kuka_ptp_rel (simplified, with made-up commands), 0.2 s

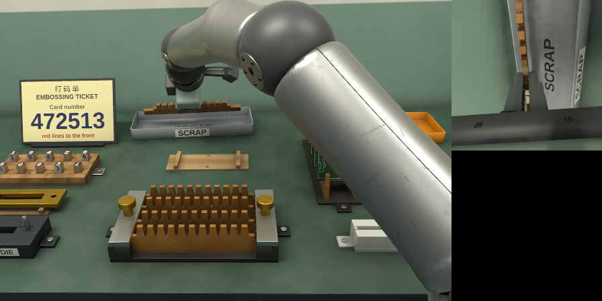R joints -47 50 -24 62 -5 33 126, 732 384 861, 67 5 -74, -74 -5 -67, 5. Torso joints 342. Camera -205 260 1239, 88 5 -47, 4 -100 -3

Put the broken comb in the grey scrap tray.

PTP_REL {A1 -0.25, A2 1.15, A3 -0.29, A4 1.03, A5 0.10, A6 -1.98, A7 0.64}
GRIP(0.0)
